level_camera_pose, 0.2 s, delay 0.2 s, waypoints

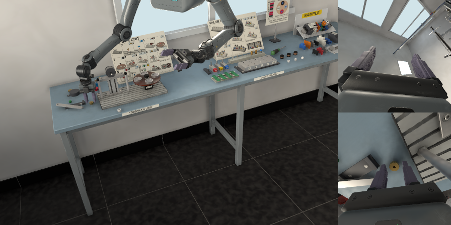R -594 1021 1777, 0 100 0, 100 0 0, 41. L -51 629 1420, -67 -28 -69, 57 40 -71, 94. Base. Camera 1871, -5 55 84, 100 9 0
R351755694500600500600500500041 L487657605433472431557540429094 B500500500

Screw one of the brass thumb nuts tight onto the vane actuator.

R351758694500600500600500499041 B499500500
